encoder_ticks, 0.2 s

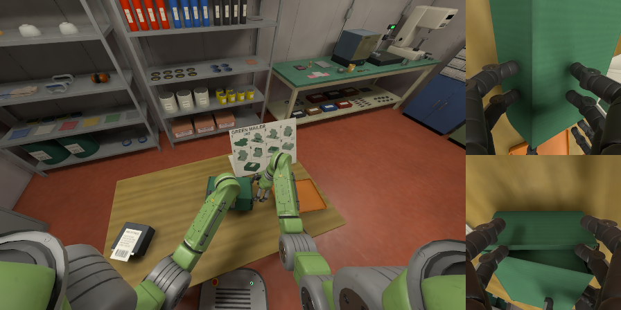R joints -2 2 27 79 145 137 -46, 498 -114 89, 0 28 -96, -100 -2 0, 82, tips 18 -49 147, 18 49 147, -18 46 147, -18 -52 147. L joints -30 -24 52 83 28 -115 -113, 454 28 113, 33 0 -94, 94 2 33, 55, tips 18 36 146, 18 -35 147, -18 -35 147, -18 36 147. Torso joints 798. Base. Camera 104 2 822, 66 1 -75, 2 -100 0
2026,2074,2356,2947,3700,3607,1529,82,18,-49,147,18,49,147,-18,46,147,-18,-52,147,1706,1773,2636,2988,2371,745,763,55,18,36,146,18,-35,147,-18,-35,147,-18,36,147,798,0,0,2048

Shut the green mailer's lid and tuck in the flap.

2019,2073,2340,2943,3707,3573,1551,82,18,-48,147,18,48,147,-18,44,148,-18,-48,148,1717,1796,2645,2948,2414,707,775,37,18,36,146,18,-28,146,-18,-28,146,-18,36,146,797,0,0,2048
